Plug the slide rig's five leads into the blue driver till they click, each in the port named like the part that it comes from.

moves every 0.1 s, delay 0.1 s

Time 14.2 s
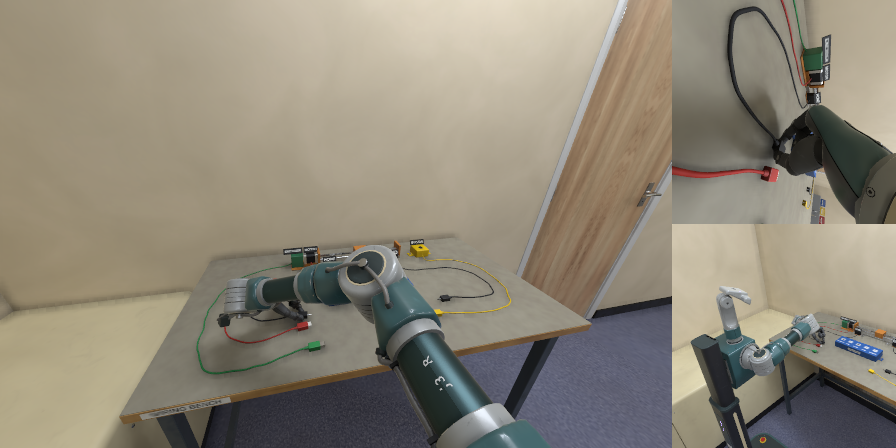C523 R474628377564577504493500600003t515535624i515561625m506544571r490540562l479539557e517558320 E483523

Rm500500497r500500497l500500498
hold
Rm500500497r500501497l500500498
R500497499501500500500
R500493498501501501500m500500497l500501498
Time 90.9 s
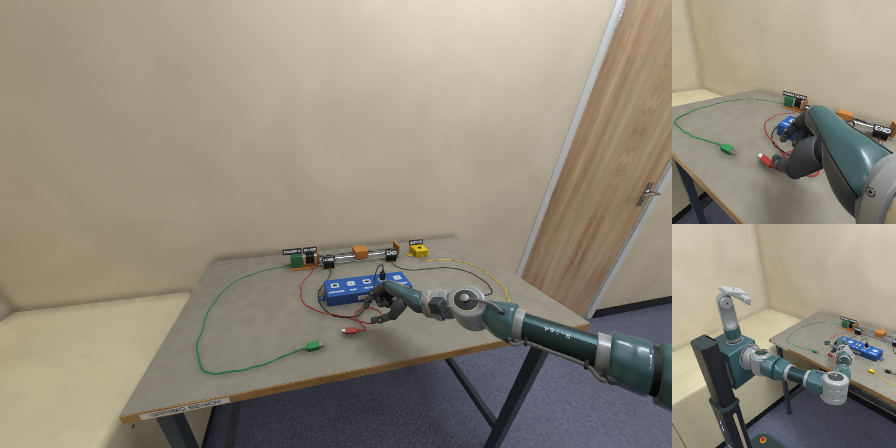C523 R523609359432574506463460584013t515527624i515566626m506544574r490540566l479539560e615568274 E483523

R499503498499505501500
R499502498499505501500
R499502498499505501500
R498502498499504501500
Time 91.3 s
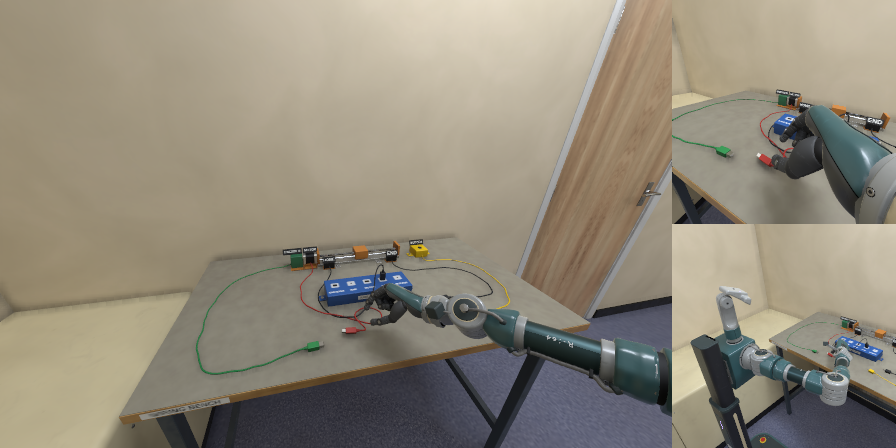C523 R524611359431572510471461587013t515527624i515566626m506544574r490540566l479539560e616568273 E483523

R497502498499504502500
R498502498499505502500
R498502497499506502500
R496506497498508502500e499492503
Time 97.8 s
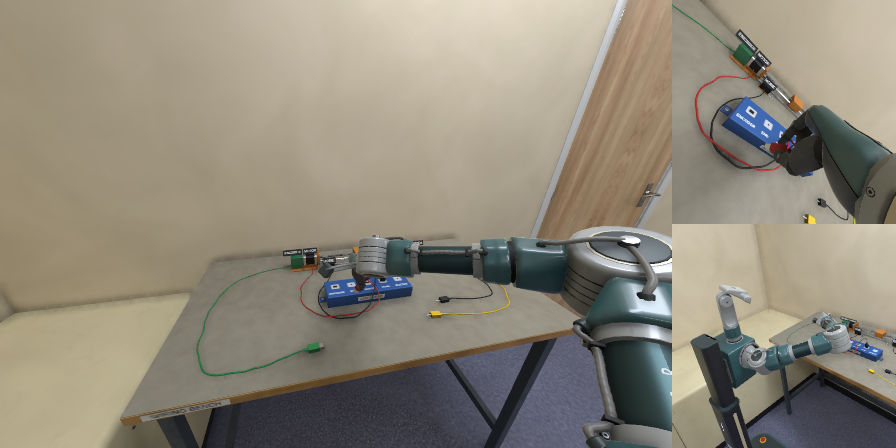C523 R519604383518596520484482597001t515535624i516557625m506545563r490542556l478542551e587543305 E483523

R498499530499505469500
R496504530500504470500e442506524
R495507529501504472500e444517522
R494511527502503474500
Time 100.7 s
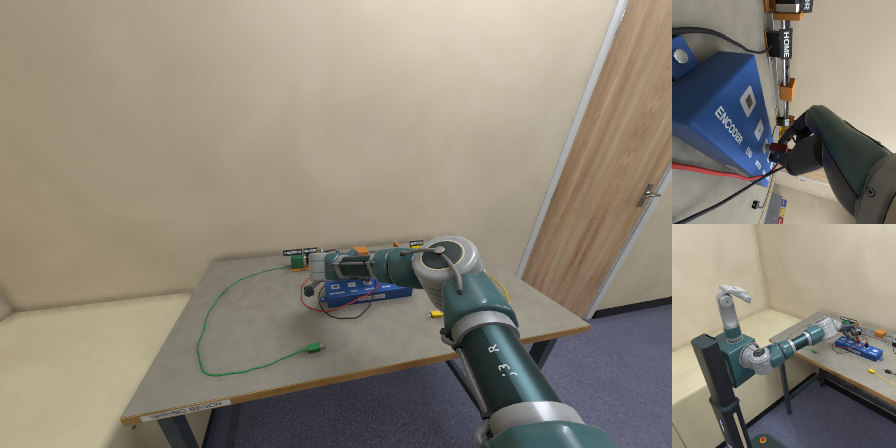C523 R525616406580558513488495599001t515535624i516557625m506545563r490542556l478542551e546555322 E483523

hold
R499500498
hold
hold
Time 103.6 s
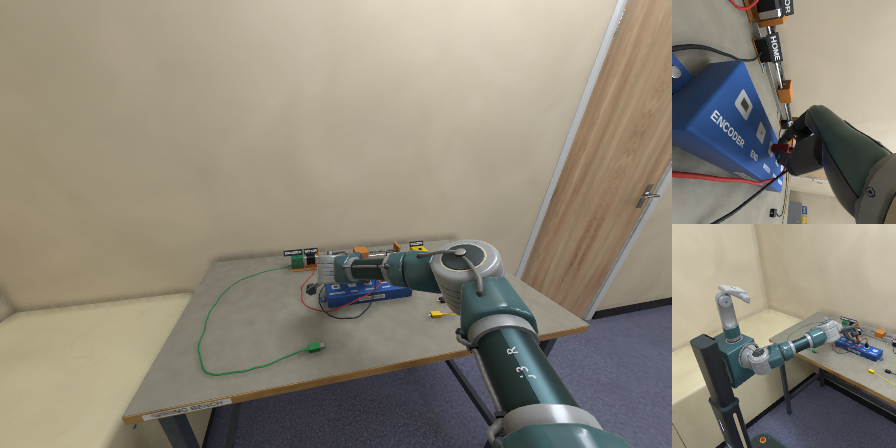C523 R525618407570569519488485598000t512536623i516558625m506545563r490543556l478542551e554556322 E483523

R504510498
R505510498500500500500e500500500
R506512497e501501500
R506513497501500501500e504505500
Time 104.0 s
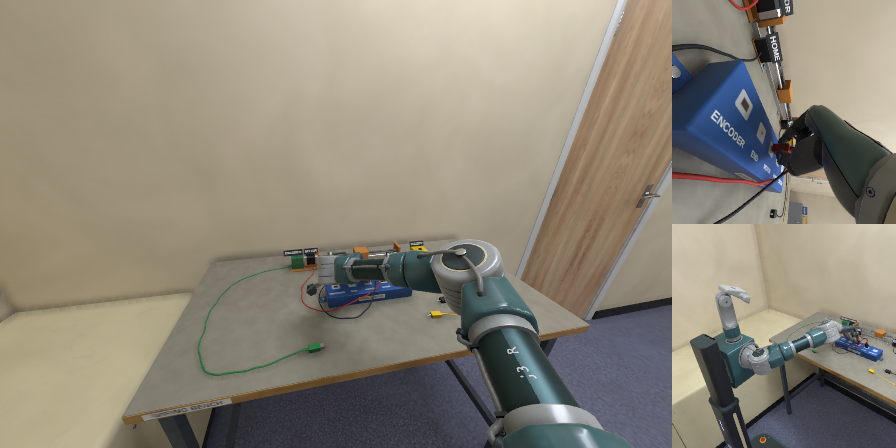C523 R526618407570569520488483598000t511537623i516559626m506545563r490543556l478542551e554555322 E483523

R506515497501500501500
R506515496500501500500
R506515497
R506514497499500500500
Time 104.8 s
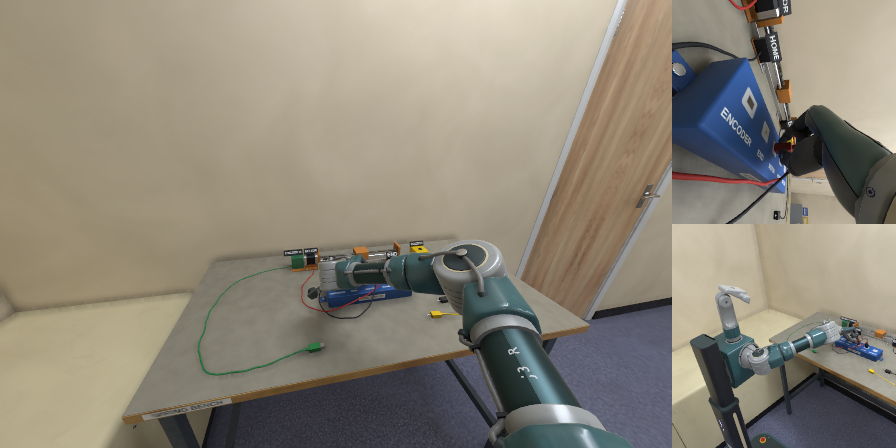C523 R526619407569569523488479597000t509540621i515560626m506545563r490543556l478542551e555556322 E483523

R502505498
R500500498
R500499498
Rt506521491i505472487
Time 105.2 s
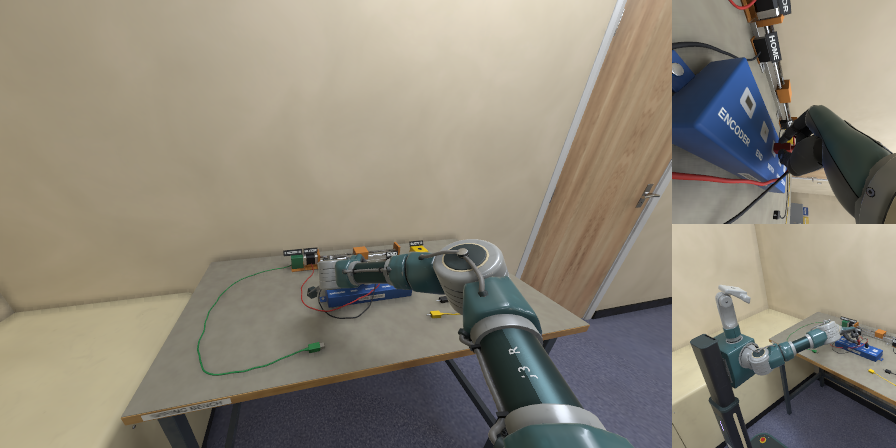C523 R526619406569569522488481597000t510539622i516560626m506545563r490543556l478542551e555556322 E483523

Rt502508497i502490497
R500501499t499500500i499500500
Rt499499500i499501500
Rt500499500i499502500
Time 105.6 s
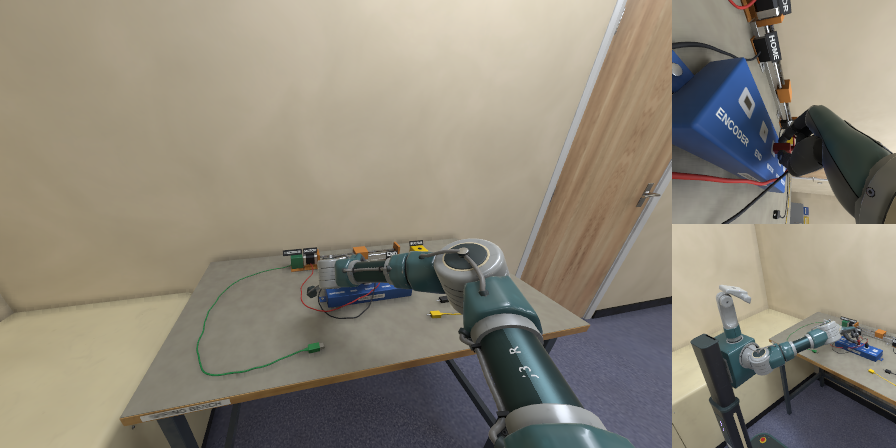C523 R526619406569569522488481597002t509537622i515562626m506545563r490543556l478542551e555556321 E483523

Rt501498499i500502499
R500499499t502494500i500505499m500500502r500499501l500499501
R500498499499500500500t504490501i500506499r500500503
R500497499498499500500t504492502i499504500m500499507r500499504l501498505
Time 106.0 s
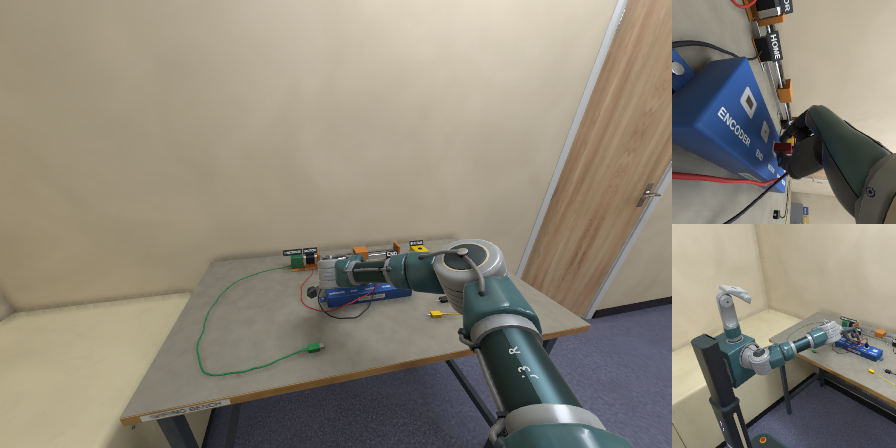C523 R526619406569569521488482598010t511531622i515567625m506545564r490543557l478541551e555556321 E483523

R500497499496498500500m500497506r500499503l501499503
R501497499494498500500t502499501i500499500m500499506r500497504l501499506
R501496499493497500500m500500505r500498504
R501495499493497501500t501500501l500499504
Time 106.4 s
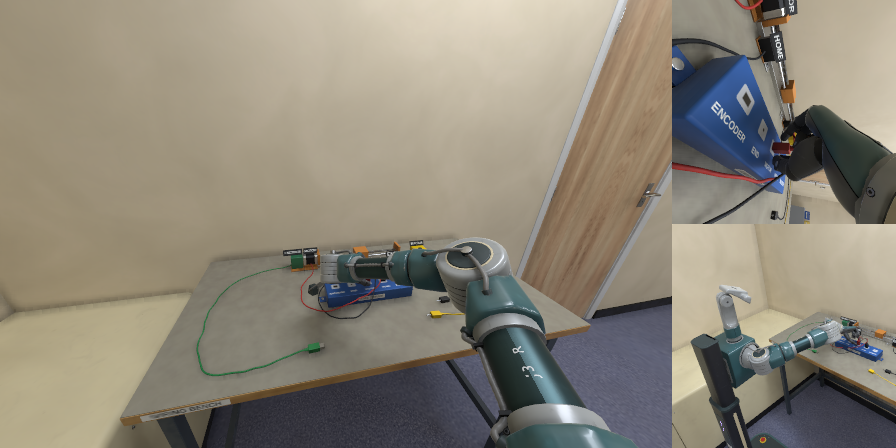C523 R526618406568571518485490598014t514527624i515568625m506543572r490540563l479540558e556555321 E483523

R501495499494497501500r500500502
R502496500494497500500m500500501r500500502
R501498499495498500500
R500498499497499500500
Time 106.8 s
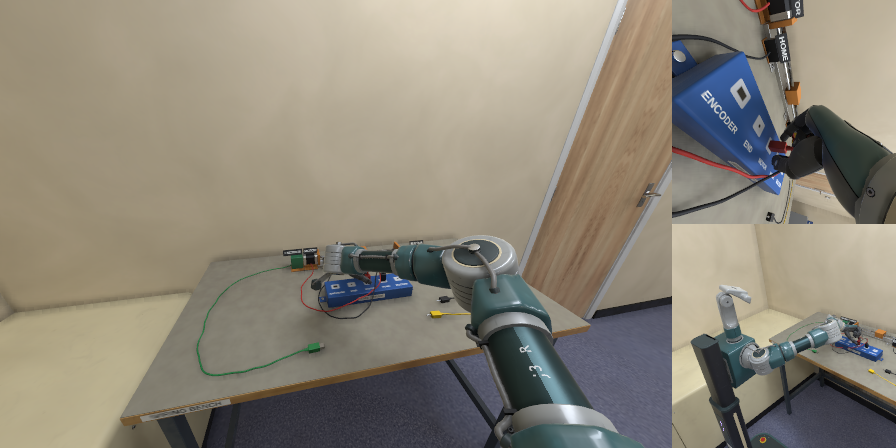C523 R527617406567573514481499598014t515526625i515568625m507543574r490540565l478539559e557554320 E483523

hold
hold
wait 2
R498499499t501504500i500498500
Rt500506500i500495500
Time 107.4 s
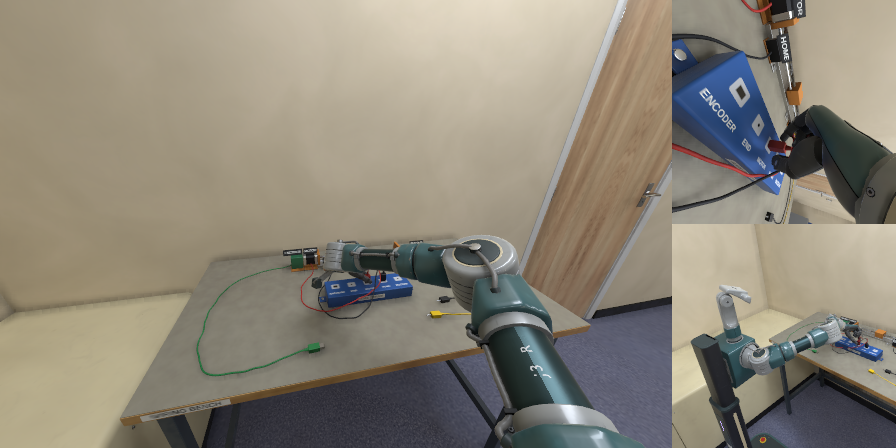C523 R527617406567573513481500598014t515527625i515568625m507543574r490540565l478539559e557554320 E483523

R499500499
Rt500505500i500495500
Rt500505500i500495500
Rt500505500i500495500
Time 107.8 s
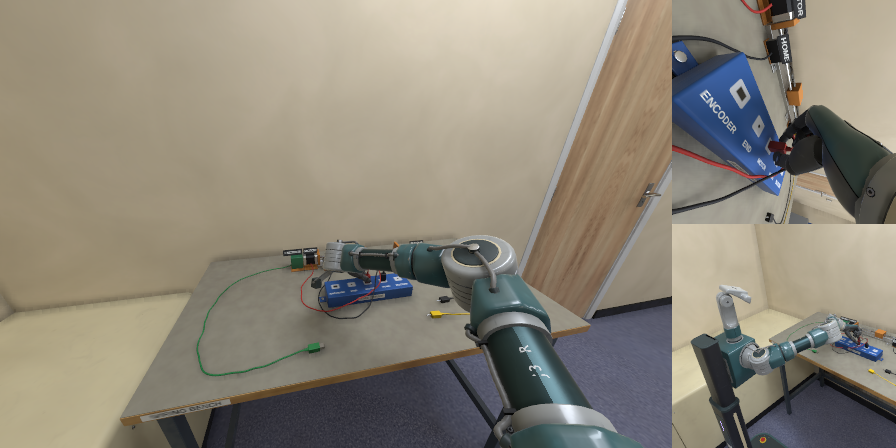C523 R527617406567573513481500598004t515533625i515562626m507543574r490540565l478539559e557554320 E483523

Rt500505500i500499500
Rt501507497i502492497
Rt502520492i504479492m500500498r500501498l501501498
Rt504531485i506468485m500500497r500500497
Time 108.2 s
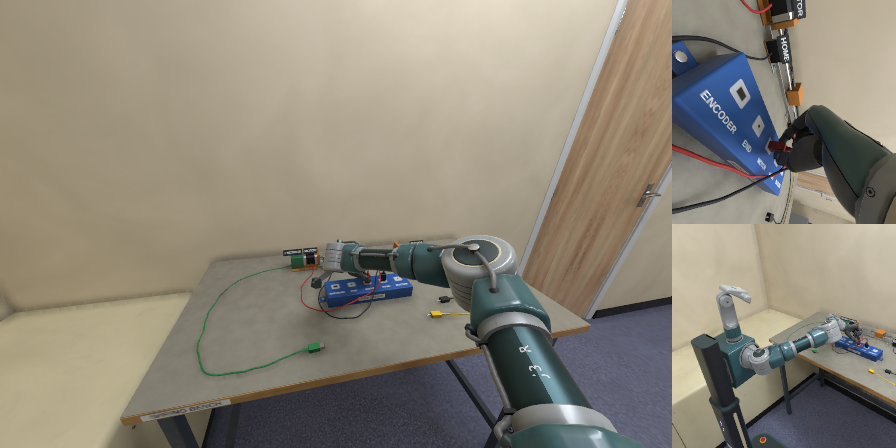C523 R527617406567573513481500598001t515536625i516561625m507543574r490540565l478539559e557554321 E483523

Rt504533483i506467482m500500497r500500497l501501497
Ri506467482m500500497r500500497
Rm500500497r500500497l500500498
Rm500500497r500500497l500500498
Rm500500497l500500498
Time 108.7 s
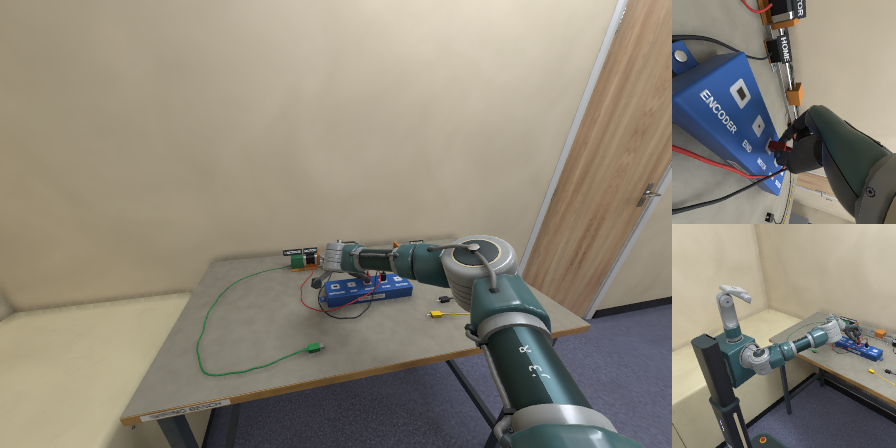C523 R527617406567573513481500598000t515537624i516559625m507543569r490540561l479540555e557554320 E483523

Rm500500497r500501497l500501498
R500501498501500501500
R500504497503500501500m500500497r500501498l500501498
R501507497505500501500
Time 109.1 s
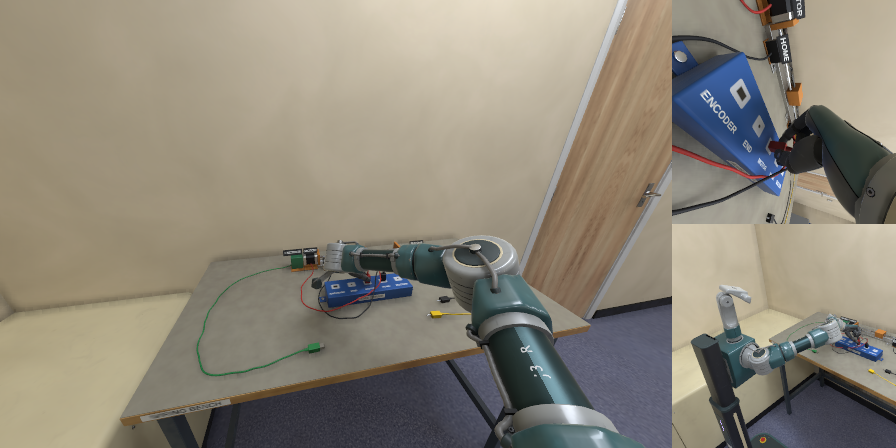C523 R527617406566574514481498598000t515537624i516559625m507544566r490541558l478541553e557554320 E483523

R501510496505500501500
R502512496504500501500i507467483m500501499r500501499l500501499e501504501
R502514497503500500500
R502514497501500500500t508531485m500501499
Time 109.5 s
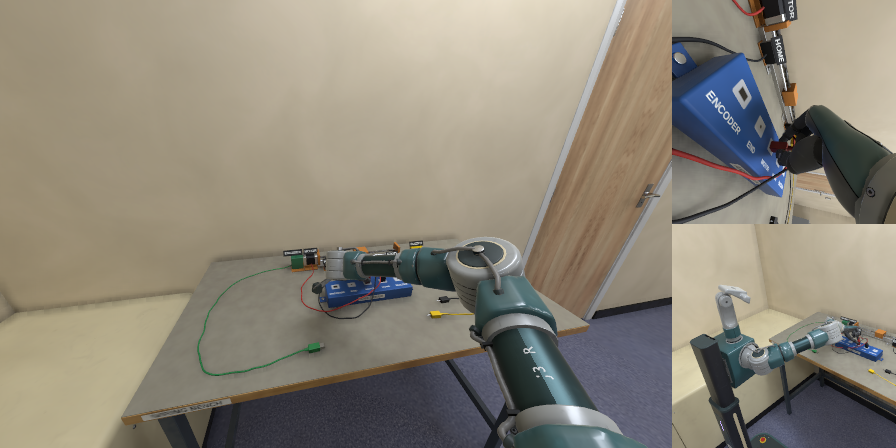C523 R527618407565573521481489597000t512538623i515560625m507544563r490542556l478542551e559554321 E483523

Rt507531484r499501499
hold
hold
R502507499495500499500
R501501500493500499500
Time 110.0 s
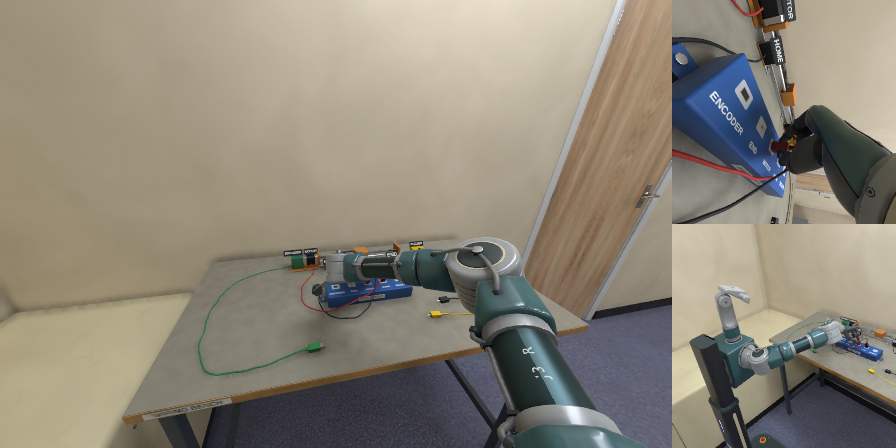C523 R527618407565573522481488597000t511539623i515561626m507545563r490543556l478542551e559555321 E483523

R501497501493500499500
R500494500494500499500
R500494499
hold
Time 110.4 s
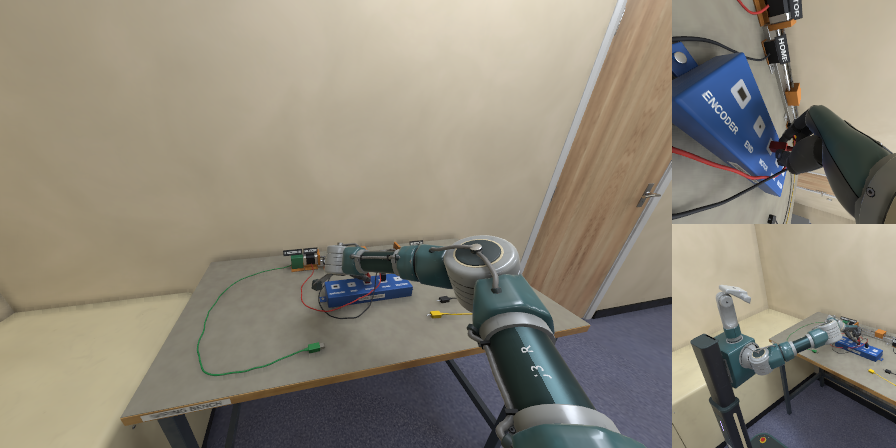C523 R527617406566574515481498598000t514538623i516560626m507545563r489543556l478542551e558553320 E483523

hold
R499494498
R498494498t504532484
hold
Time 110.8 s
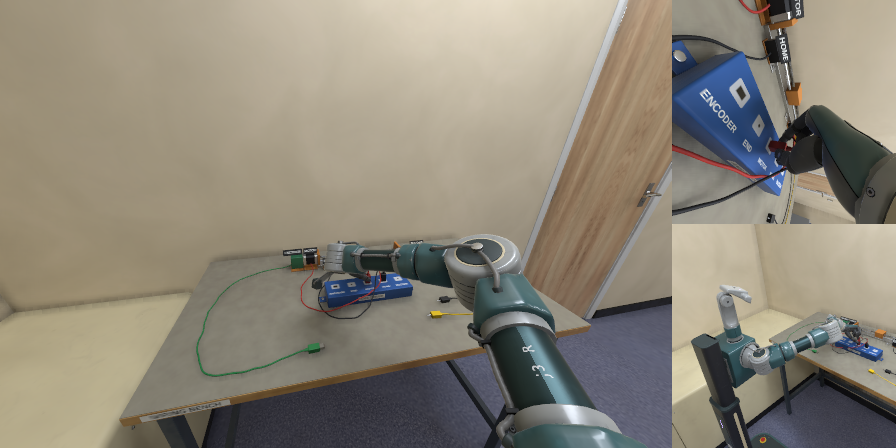C523 R527617405566574514481498598000t515538623i516560626m507545563r490543556l478542551e558553320 E483523

hold
R498495498t502533484
hold
hold
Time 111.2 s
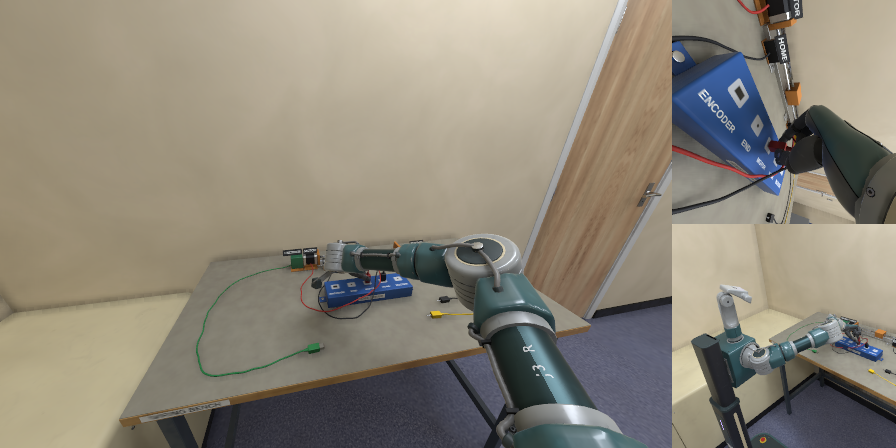C523 R527616405566574515481498598000t514538624i516560626m507545563r489543556l478542551e558553320 E483523

hold
R499500498
R500504498501500500500
R500506498502500500500
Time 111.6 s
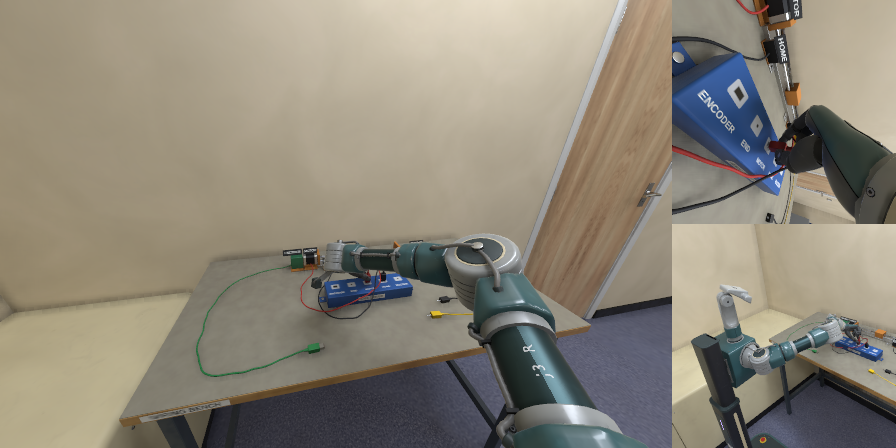C523 R527616406566573515481497598000t513538624i516560626m507545563r489543556l478542551e558553320 E483523

R501508498502500500500
hold
hold
R502509497501500500500
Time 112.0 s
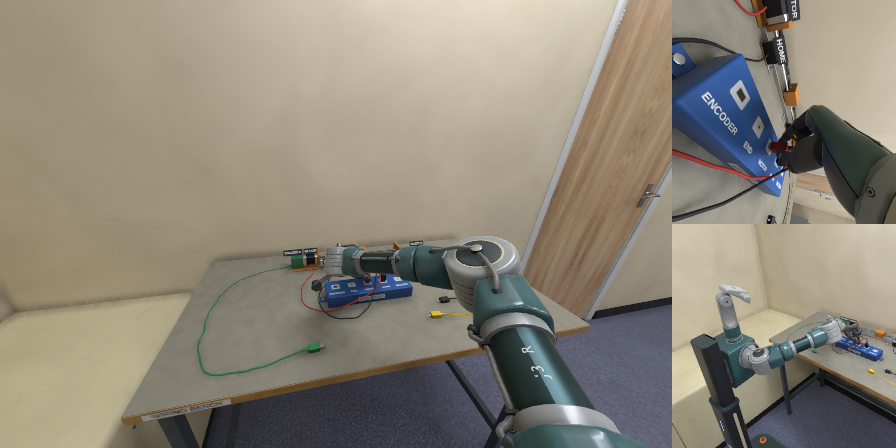C523 R527617407566573517481494598000t511538623i516560626m507545563r489543556l478542551e558554321 E483523

R502511496502500501500
R503513496502500501500
R504515496502500500500
R504515496501500500500
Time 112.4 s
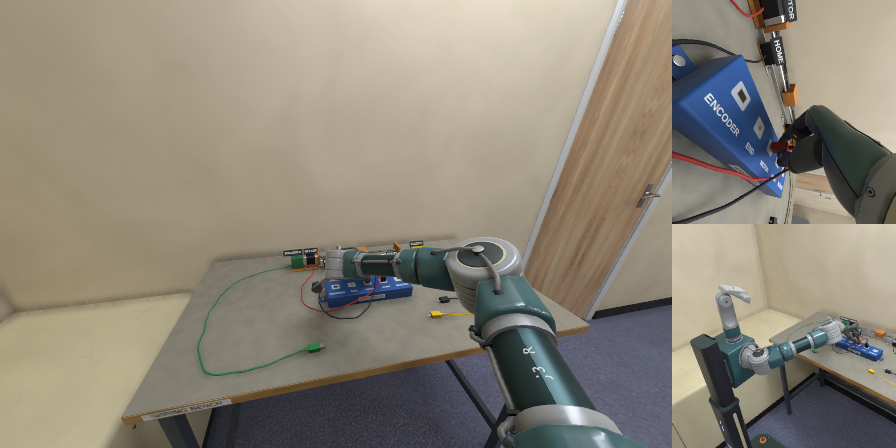C523 R527618407565573521481489598000t510539623i515560626m507545563r489543556l478542551e559555321 E483523

hold
hold
R504514497499500500500t509530485i507466482
R504516496500500500500
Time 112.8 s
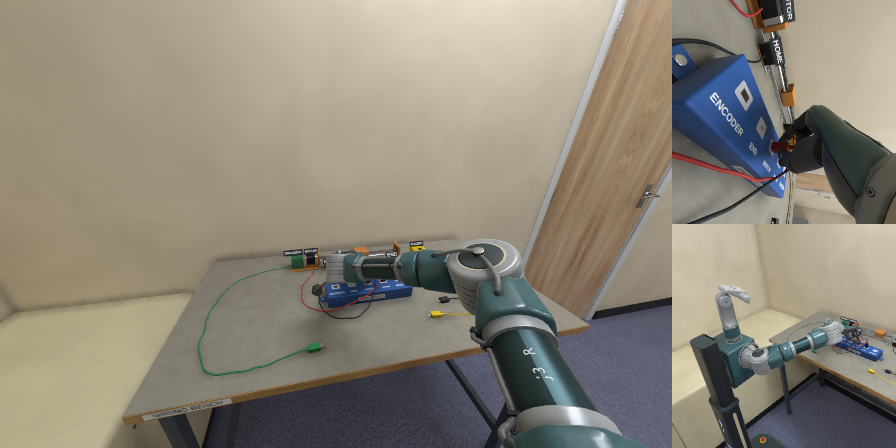C523 R527618407565572523481487597000t509539623i515560626m507545563r489543556l478542551e560555321 E483523

R504516496500500500500
hold
hold
hold
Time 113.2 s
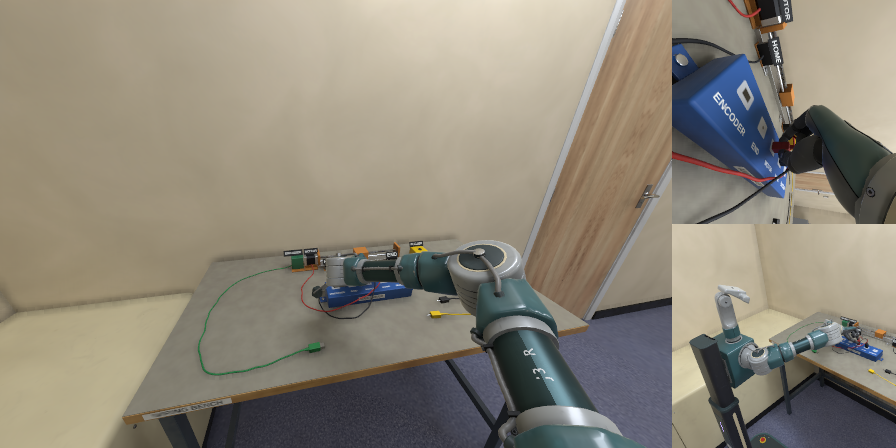C523 R527619407565572525481484597000t509540622i515561626m507545563r490543556l478542551e560556322 E483523

hold
R504509499494500499500
R502503500491500499500
R501499500491500499500
R500496500493500499500
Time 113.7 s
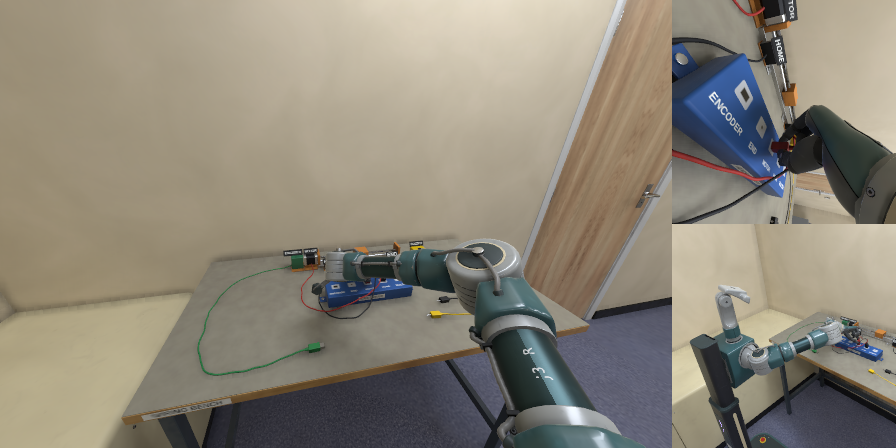C523 R527618406566573519481492598000t511539623i516560626m507545563r489543556l478542551e559555321 E483523

R500494499495500499500
R500492499497500499500
R499492498t505532484i506467483
R498492498
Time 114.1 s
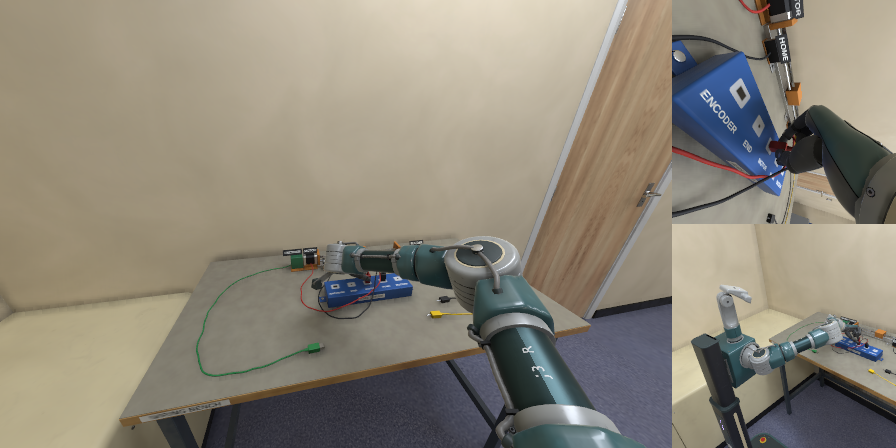C523 R527617405566573515481498598000t514538623i516560626m507545563r490543556l478542551e558554320 E483523

R498493498
R499494498
hold
hold
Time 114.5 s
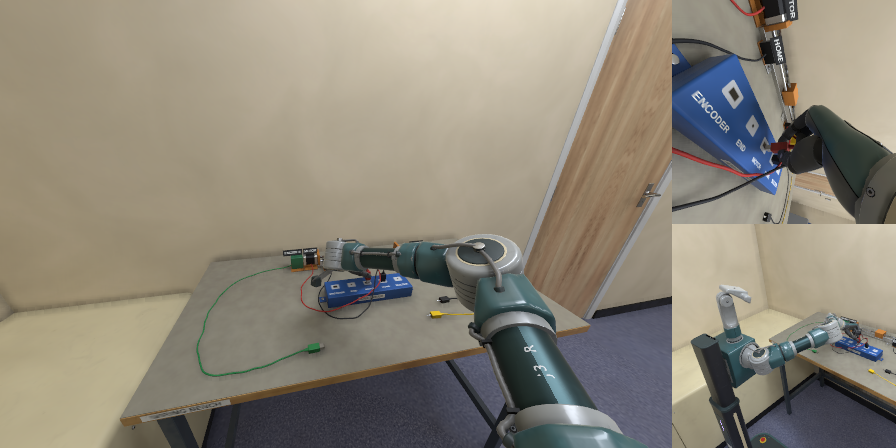C523 R527614406566573515481497598000t507539622i517560626m507545563r489543556l478542551e558553320 E483523

hold
hold
Rt515530485
hold
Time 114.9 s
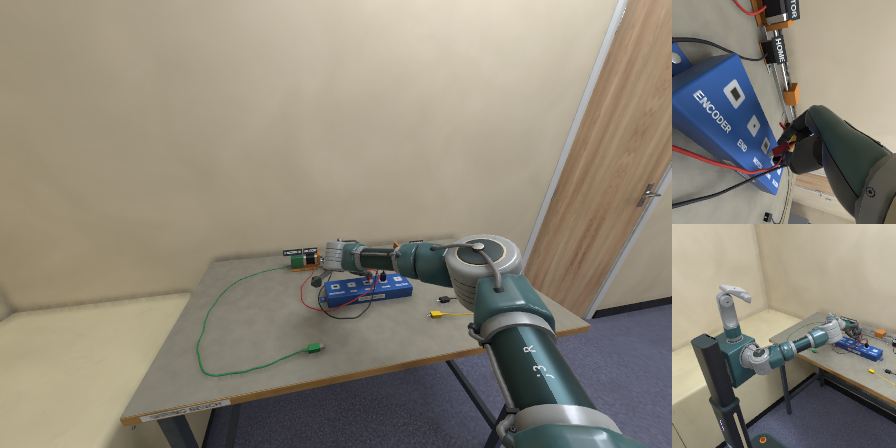C523 R527615406566573515481498598000t502541621i517556625m507545563r489543556l478542551e558553320 E483523

Rt519530486i505472485
hold
hold
Rt520530485i505472485
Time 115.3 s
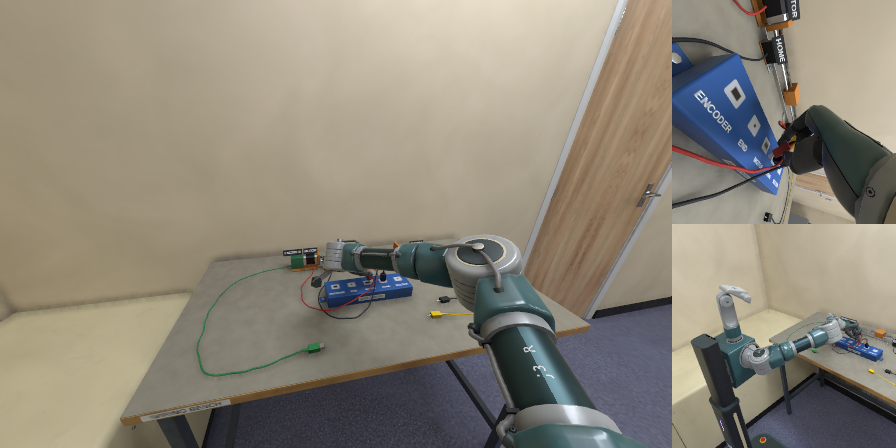C523 R527615406566573515481498598000t502540621i517556625m507545563r489543556l478542551e558553320 E483523

Rt521525489i504477489
Rt521522492i503481492
Rt521519493i502484493
Rt518518494i500484493
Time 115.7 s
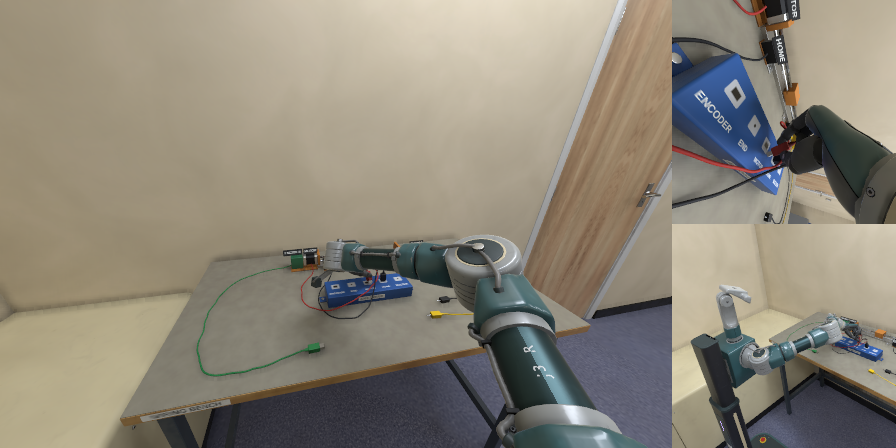C523 R527615406566573515481498598000t509539623i520559626m507545563r489543556l478542551e558553320 E483523

Rt513517494i499483493
Rt507516494i501483494
Rt504516494i502484494
Rt503515495i502485495
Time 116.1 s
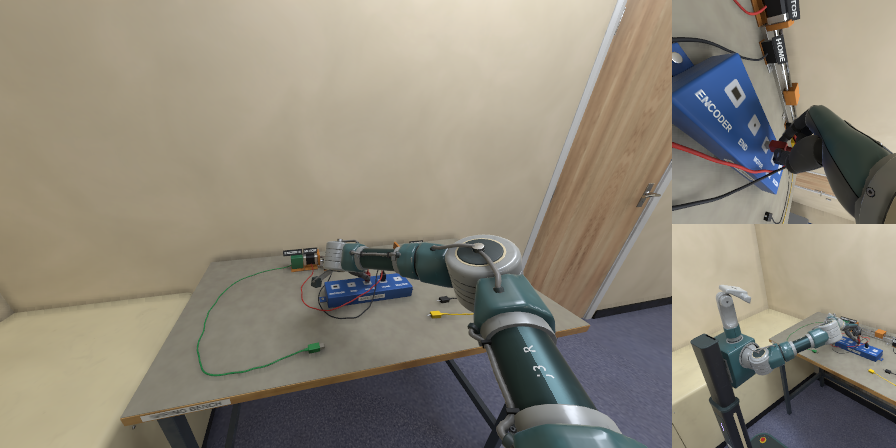C523 R527615406567573515481498598000t515538624i515561626m507545563r489543556l478542551e558553320 E483523

hold
Ri502486495
Rt503515495
R499498499
